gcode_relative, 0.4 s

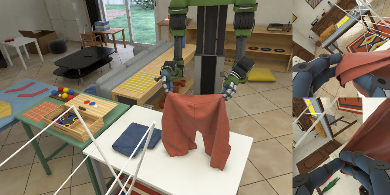R 679 -154 1211, 83 26 -50, -56 26 -79, 0, tips 0 -6 141, 12 7 144, -12 6 145. L 678 156 1211, 93 -20 -30, -36 -65 -67, 0, tips 0 5 142, 12 -7 144, -12 -6 144. Base. Camera 1729 155 1852, -79 -33 -52, -34 94 -9

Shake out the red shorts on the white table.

T1 G91 G1 X0.8 Y-0.6 Z36.9
T2 G91 G1 X0.7 Y-0.8 Z38.0
